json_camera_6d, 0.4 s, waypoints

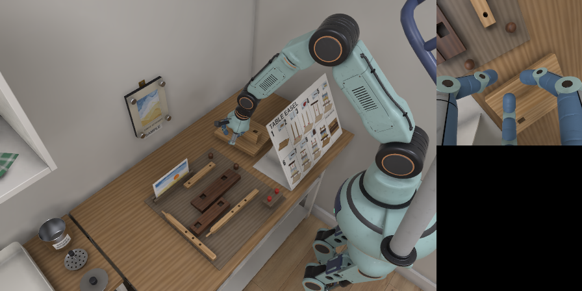R 52 -36 1314, -23 51 83, 14 -82 55, 31, tips 0 -25 145, 21 12 145, -19 11 144. Base. Camera 1862, -2 -68 -73
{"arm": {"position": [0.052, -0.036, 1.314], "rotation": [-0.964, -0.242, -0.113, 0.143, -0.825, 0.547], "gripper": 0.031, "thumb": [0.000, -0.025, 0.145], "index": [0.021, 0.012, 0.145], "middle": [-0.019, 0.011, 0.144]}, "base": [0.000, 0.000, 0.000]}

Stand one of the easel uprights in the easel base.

{"arm": {"position": [0.043, 0.061, 1.212], "rotation": [-0.920, 0.122, -0.372, -0.314, -0.796, 0.517], "gripper": 0.045, "thumb": [0.000, -0.030, 0.147], "index": [0.026, 0.015, 0.147], "middle": [-0.027, 0.015, 0.147]}, "base": [0.000, 0.000, 0.000]}
